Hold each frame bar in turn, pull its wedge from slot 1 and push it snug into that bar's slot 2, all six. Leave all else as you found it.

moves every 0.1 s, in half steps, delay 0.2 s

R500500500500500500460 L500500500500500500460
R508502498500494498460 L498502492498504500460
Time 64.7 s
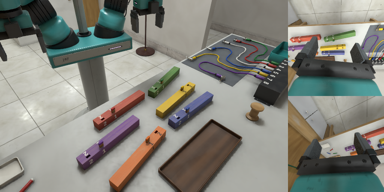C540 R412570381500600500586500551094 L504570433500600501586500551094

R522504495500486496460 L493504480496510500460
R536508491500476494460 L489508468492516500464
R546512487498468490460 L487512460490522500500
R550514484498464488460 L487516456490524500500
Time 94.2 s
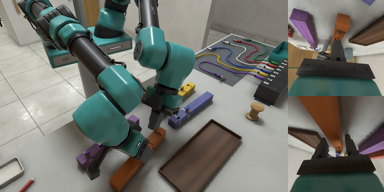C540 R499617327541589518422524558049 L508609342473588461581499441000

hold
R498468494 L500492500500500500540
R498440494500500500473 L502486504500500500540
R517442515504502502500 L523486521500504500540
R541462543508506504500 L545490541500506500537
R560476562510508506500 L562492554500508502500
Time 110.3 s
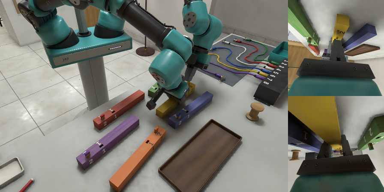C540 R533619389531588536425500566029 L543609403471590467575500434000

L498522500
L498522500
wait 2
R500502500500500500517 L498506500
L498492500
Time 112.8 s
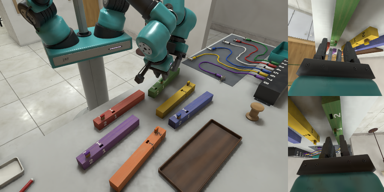C540 R520607409525590536418500557021 L526607421473588460583500444047

R500508500 L498516496
R500516502 L494532492
R500522504500498502500 L492544488
R502524504 L492546488
R502520502500500500500 L494538490
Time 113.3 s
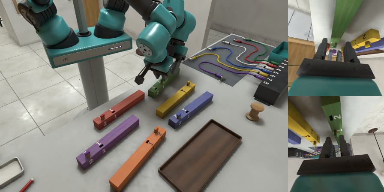C540 R520609410525590536417500557021 L525611420473588461583500444047

R502514502 L496526492
L498514496
R500502500
hold
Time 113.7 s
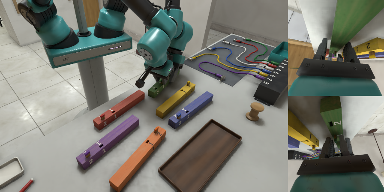C540 R520613410524590536417500556021 L524618418473588461583500444047

R500500500500500500478 L500498500500500500460
L500498500500500500460
L500500500500500500460
L500500500500500500467
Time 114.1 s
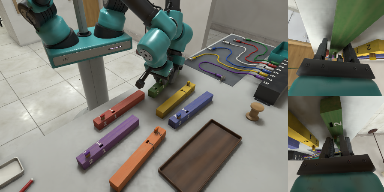C540 R520613410524590536417500556021 L524620418473588461583500444042

hold
hold
L500502500
L500506500
L500512500
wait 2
R500492500
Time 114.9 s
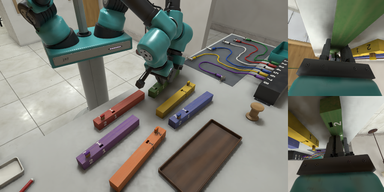C540 R521613410524590536417500556005 L524620418473588461583500444030

R500482500
R500466500
R498462498
R496468494
R492474488
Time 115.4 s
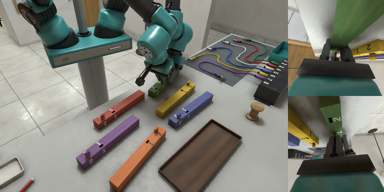C540 R520610410524590536417500556005 L524620418473588461583500444030

R481486471
R473494457
R475502461
R483508473
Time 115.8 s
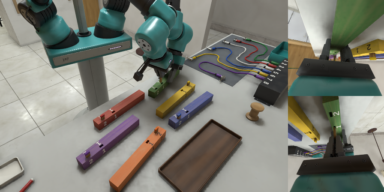C540 R518604407524590536417500556005 L524620418473588461583500444029

R492512486 L500512500
R498512494
R500514500
R500512500
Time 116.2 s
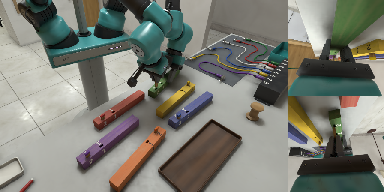C540 R514605401524590536417500556005 L524620418473588461583500444029

R500508500
hold
hold
hold
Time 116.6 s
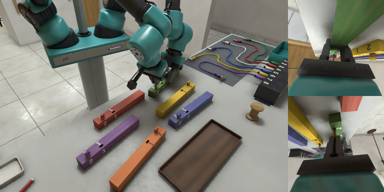C540 R514607401524590536417500556005 L524620418473588461583500444029

R500512500 L500508500
R500526500 L500502500
R500528500
R500520500500500500510
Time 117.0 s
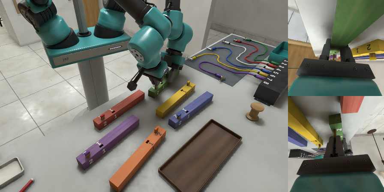C540 R514609401524590536417500556005 L524620418473588461583500444029

R500512500500500500509
hold
hold
R502496502
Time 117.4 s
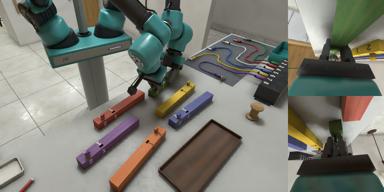C540 R514613401524590536417500556014 L524620418473588461583500444029

R506480508
R511466516
R508472512
hold
hold
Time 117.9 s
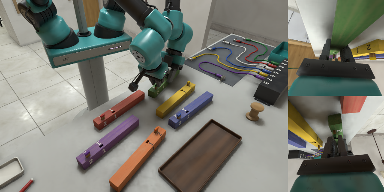C540 R515610402524590536417500556014 L524620418473588461583500444029

R500500500500500500486
hold
hold
hold
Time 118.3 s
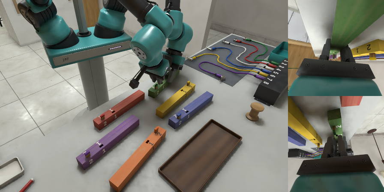C540 R516608403524590536417500556014 L524620418473588461583500444029

hold
hold
R500508500
R500516500
R500522500
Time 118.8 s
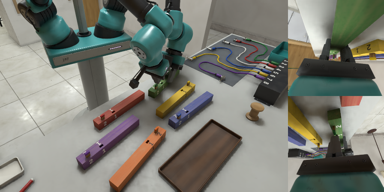C540 R516608403524590536417500556000 L524620418473588461583500444029

R500522500
R500522500
hold
hold
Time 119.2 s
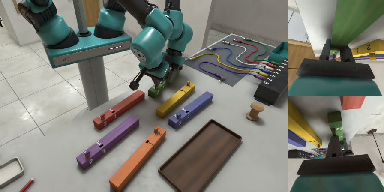C540 R516610403524590536417500556000 L524620418473588461583500444029

R500504500 L500502500500500500517
R500490500
R500488500
R500492500
hold
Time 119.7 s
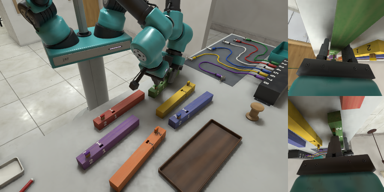C540 R516610403524590536417499556000 L524620418473588461583501444038

hold
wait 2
R496468494500500500540 L502468504
R492436488500500500540 L508436512500500500540
R485414480500500500540 L513416522500500500540
